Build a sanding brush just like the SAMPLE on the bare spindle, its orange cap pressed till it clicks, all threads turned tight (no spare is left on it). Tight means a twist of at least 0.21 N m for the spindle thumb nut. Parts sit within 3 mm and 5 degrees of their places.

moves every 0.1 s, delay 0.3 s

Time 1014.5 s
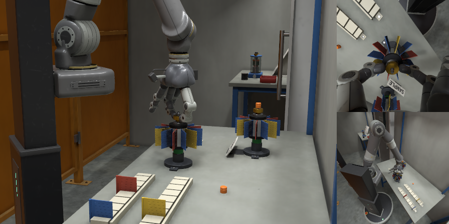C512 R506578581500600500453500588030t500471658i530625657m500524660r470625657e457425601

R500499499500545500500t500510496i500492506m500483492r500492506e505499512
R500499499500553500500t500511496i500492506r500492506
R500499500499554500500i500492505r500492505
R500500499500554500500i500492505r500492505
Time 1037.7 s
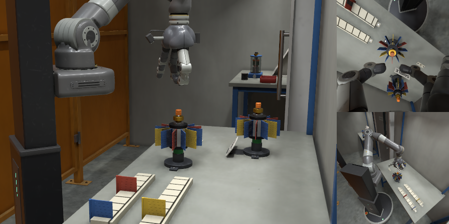C512 R507549581500600500474500597032t500471658i530625657m500526660r470622660e474455671

done
